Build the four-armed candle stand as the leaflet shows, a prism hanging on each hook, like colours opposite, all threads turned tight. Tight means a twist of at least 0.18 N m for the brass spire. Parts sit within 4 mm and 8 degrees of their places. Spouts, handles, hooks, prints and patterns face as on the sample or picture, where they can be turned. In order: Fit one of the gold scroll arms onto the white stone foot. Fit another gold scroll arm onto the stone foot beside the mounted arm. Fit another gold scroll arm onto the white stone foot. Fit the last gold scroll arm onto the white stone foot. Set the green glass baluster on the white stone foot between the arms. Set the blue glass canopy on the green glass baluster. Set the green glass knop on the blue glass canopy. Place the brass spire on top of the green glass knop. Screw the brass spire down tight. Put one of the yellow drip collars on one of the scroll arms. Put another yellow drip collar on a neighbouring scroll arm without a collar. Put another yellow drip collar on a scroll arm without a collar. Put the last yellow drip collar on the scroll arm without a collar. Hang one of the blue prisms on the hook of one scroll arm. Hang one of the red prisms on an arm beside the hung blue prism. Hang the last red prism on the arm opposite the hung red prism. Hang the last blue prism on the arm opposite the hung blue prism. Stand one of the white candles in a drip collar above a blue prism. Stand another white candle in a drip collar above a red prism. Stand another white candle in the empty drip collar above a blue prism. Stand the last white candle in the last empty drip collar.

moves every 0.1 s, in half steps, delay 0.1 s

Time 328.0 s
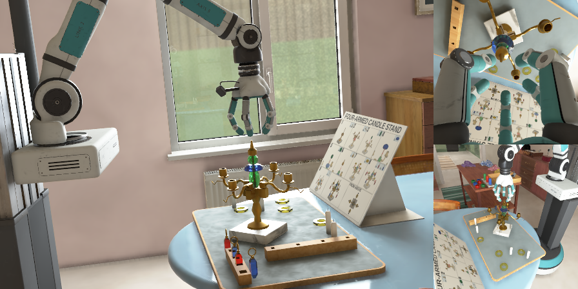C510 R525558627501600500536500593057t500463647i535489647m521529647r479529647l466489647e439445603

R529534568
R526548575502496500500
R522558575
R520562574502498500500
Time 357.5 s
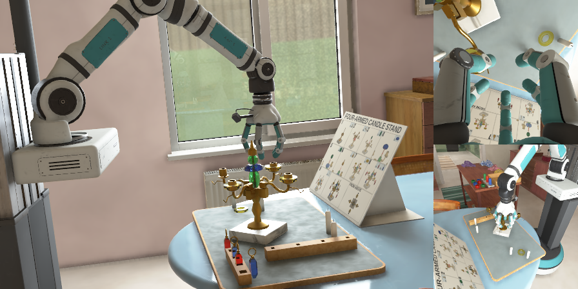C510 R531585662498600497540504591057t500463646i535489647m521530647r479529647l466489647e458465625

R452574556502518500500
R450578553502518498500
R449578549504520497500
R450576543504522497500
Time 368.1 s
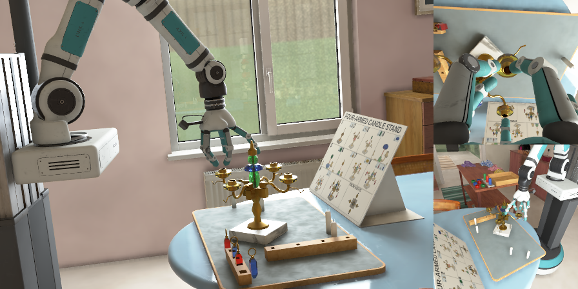C510 R501579637504600499570498571146t500474646i522493647m564588634r437586635l479493646e434443608

R532458436504560501500m503504497r497504497
R519468432504566501500m503504497r497504497
R509476430504568501500r497504497
R498490427505568503500r497504497
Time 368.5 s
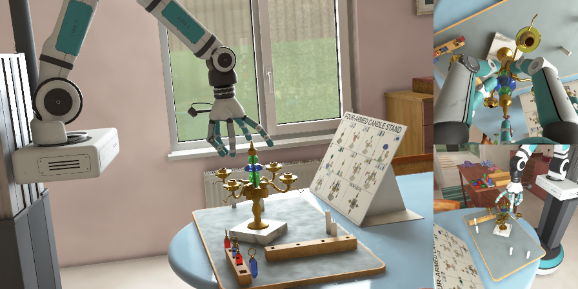C510 R508571622503600501596497528155t500474646i522493647m569594630r433591632l479493646e431441600

R496500426505568503500
R491512422505568503500
R487522419503568504500
R486534415503568504500
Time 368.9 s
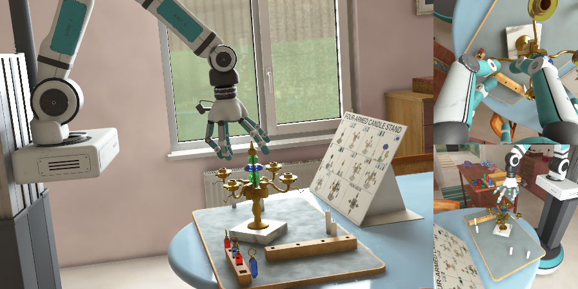C510 R507572605502600504597500476158t500474646i522493647m569595629r431595629l479493646e431441595

R486542415503568506500
R488550415503568506500
R491560418503566506500
R494572424503564506500
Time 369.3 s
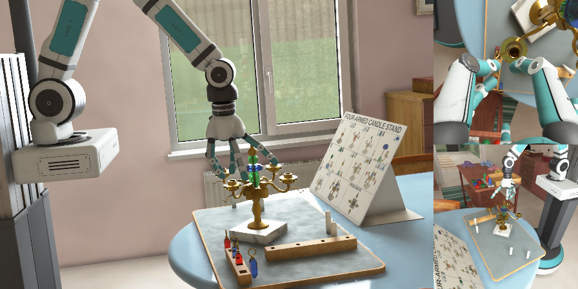C510 R504580589500600506576504435158t500474646i522493647m569595629r431595629l479493646e436443590

R497582432501562506500
R500584439501558506500
R502578447501552504500
R499566458501542504500
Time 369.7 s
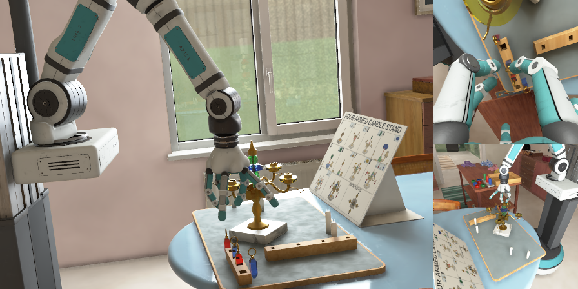C510 R504600573498600509533509406158t500474646i522493647m569595629r431595629l479493646e453453579

R499550468500532502500
R499528482500518500500
hold
hold
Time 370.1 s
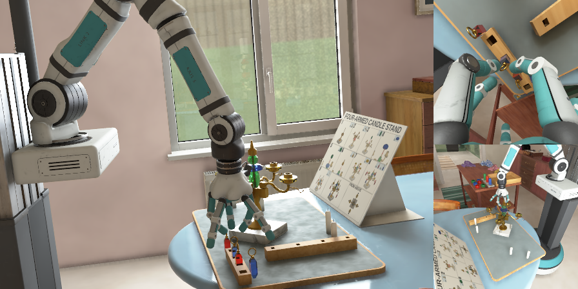C510 R504610567498599510513510401158t500474646i522493647m569595629r431595629l479493646e457458575

hold
hold
hold
hold
R498498502
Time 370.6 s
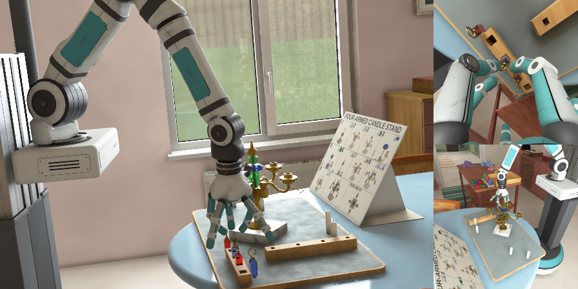C510 R504609567499599510514510401158t500474646i522493647m569595629r431595629l479493646e457458575

hold
hold
hold
R498518500
R498538502
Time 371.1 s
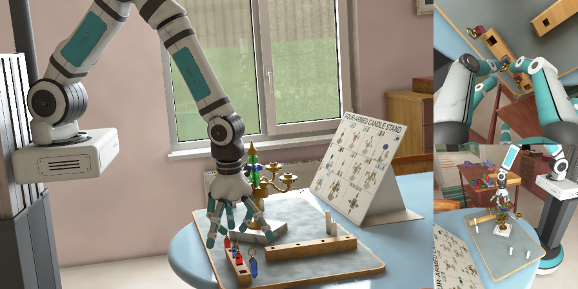C510 R504609568499600510514510401158t500474646i522493647m569595629r431595629l479493646e457458575

R499548504
R497546505
R497536505
R498526502500500500500
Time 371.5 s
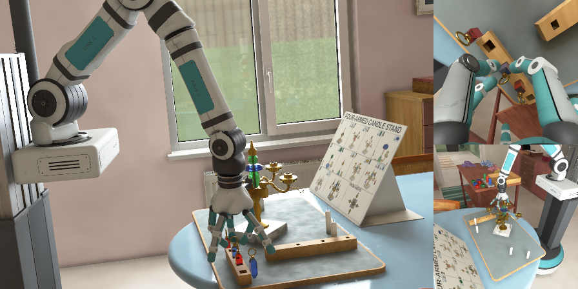C510 R504620569498599510514510401158t500474646i522493647m569595629r431595629l479493646e465465574

R498514500
hold
hold
Ri493503500l508502500
hold
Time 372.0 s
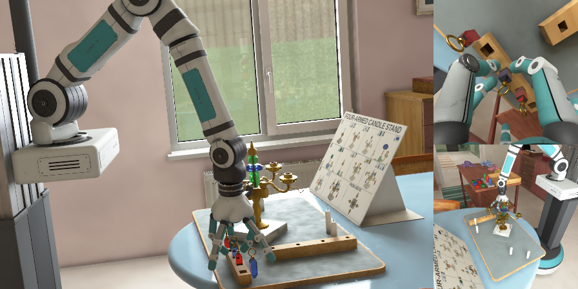C510 R504623569498599510514510401158t500474646i522493647m569595629r431595629l479493646e466467574

Ri493503500l507502500
Ri492502499l508503499
Ri491502498l509503498
Ri492502499
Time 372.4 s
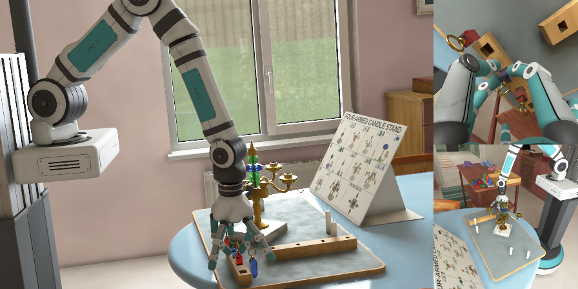C510 R504623569498599510514510401158t500474646i515496647m569595629r431595629l486495647e466467574

Ri491501498l510503497
Ri490501497l511503496
Ri489501496
Rl511502495
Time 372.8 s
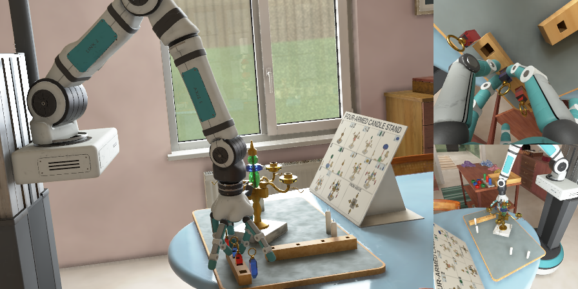C510 R504622569498599510514510401158t500474646i513496650m569595629r431595629l487497649e466467574

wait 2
R498482500
R498460500
R504446501500502500500
R513442504500504500500
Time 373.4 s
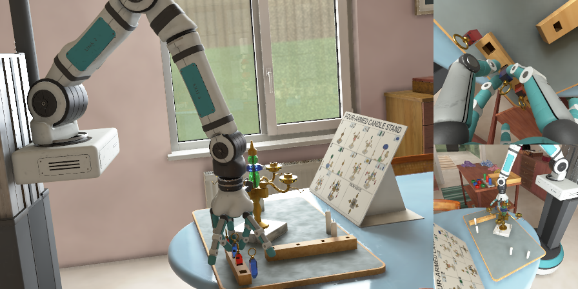C510 R504617569498599510513510401158t500474646i514496650m569595629r431595629l487497649e461462575

R536444512500508500500
R562448518500514500500
R581454525500516500500
R592458530500518500500
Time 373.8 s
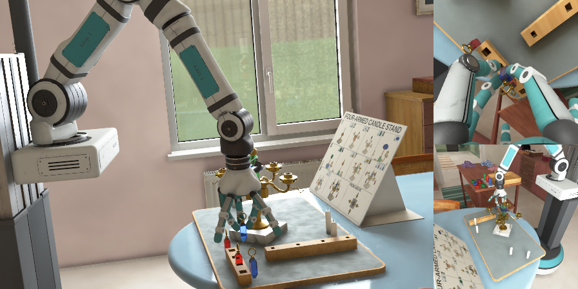C510 R514605572499600510505510401158t500474646i514496650m569595629r431595629l487497649e459459579

R594462531500520500500
R594464531500520500500
R595462533500520500500
R591460538500520498500
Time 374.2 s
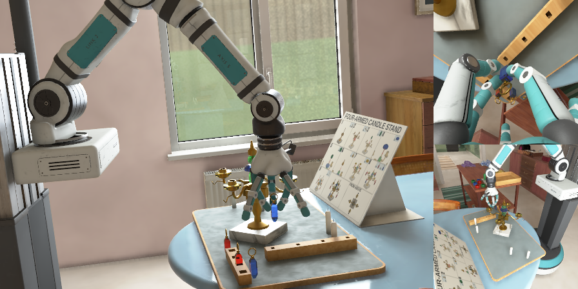C510 R533598578500600509492509401158t500474646i514496650m569595629r431595629l487497649e463462583

R585458547500520498500
R576458559500520498500
R560462569500518498500
R543468578502518500500
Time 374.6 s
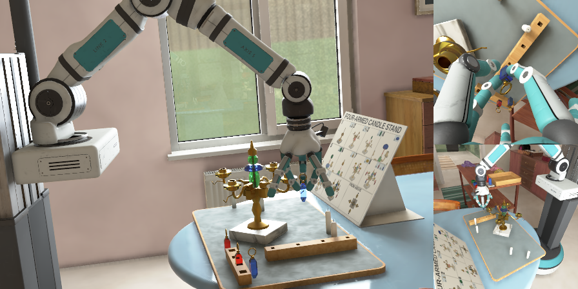C510 R552590588501600509477509403158t500474646i514496650m569595629r431595629l487497649e469467588

R525478589502518500500
R512484599500518498500
R505490607500516498500
R503494607502512500500
